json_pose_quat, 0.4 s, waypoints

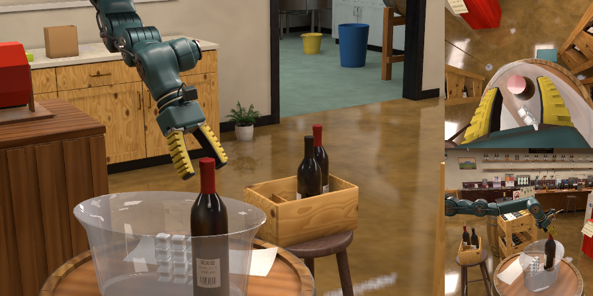R 682 -64 285, 54 17 -82, 30 -95 0, 67. Base. Camera 1910 -641 723, -86 43 -28, 46 89 -3
{"arm": {"position": [0.682, -0.064, 0.285], "rotation": [0.046, -0.943, -0.145, -0.296], "gripper": 0.067}, "base": [0.000, 0.000, 0.000]}

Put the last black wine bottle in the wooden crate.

{"arm": {"position": [0.696, -0.060, 0.264], "rotation": [0.045, -0.943, -0.145, -0.298], "gripper": 0.066}}
